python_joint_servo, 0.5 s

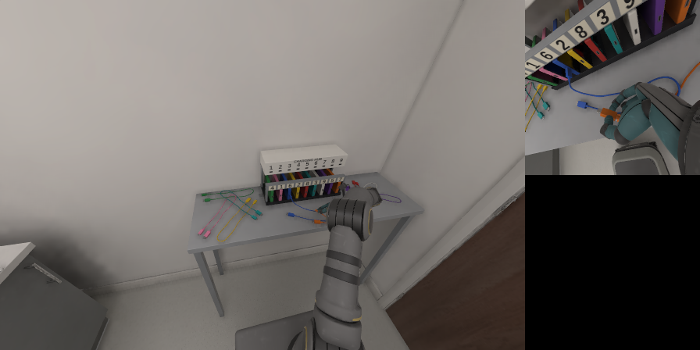R joints 27 50 -28 76 64 83 -10, 488 -200 918, -1 92 -40, 68 -29 -68, 3, tips 15 28 90, 17 49 92, 5 37 53. Torso joints 516. Base. Camera 24 145 1503, 79 -17 -59, -21 -98 0
arm.servo_j([0.465, 0.868, -0.490, 1.327, 1.121, 1.442, -0.177])
arm.gripper.move(0.003)
arm.move_thumb(0.015, 0.028, 0.090)
arm.move_index(0.017, 0.049, 0.092)
arm.move_middle(0.005, 0.037, 0.053)
torso.move(0.516)
base.move(0.000, 0.000, 0.000)

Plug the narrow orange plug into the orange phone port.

arm.servo_j([0.465, 0.867, -0.491, 1.329, 1.121, 1.442, -0.178])
arm.gripper.move(0.001)
arm.move_thumb(0.016, 0.035, 0.087)
arm.move_index(0.017, 0.041, 0.088)
arm.move_middle(0.005, 0.038, 0.053)
base.move(0.036, -0.114, -0.004)
